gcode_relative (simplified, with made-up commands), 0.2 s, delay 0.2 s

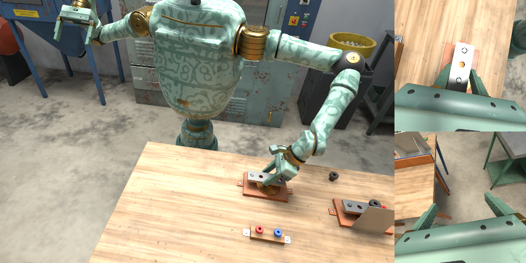R 321 -372 408, 71 19 -68, 33 -94 8, 110. L 302 434 64, 14 -45 -88, -96 -29 -1, 44. Base. Camera 912 454 750, -68 -34 -65, -46 89 2

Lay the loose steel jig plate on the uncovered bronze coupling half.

T2 G91 G1 X0.0 Y0.0 Z-0.3 A0.0 B0.0 C0.0 S33.8
